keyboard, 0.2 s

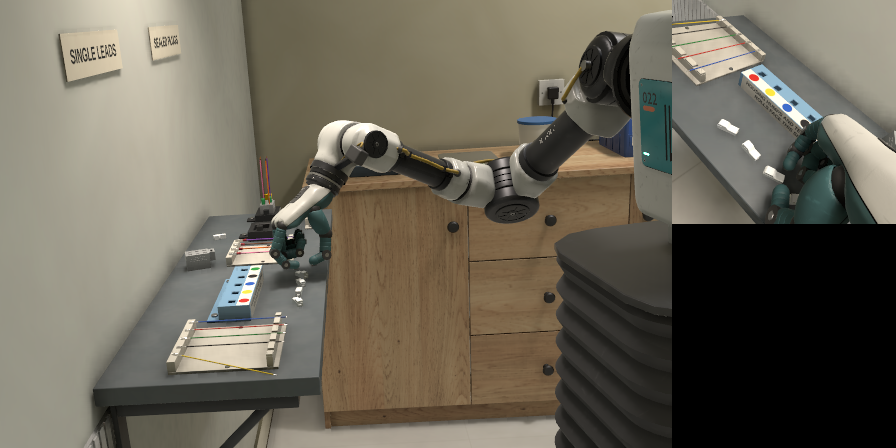R -77 395 1115, 9 97 -23, -94 0 -35, 7, tips 18 31 107, 18 63 108, 6 43 74, -10 40 66, -21 39 59. Base. Camera 1267, -2 28 96, 100 7 0

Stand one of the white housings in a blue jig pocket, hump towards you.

> a4 f7 s1
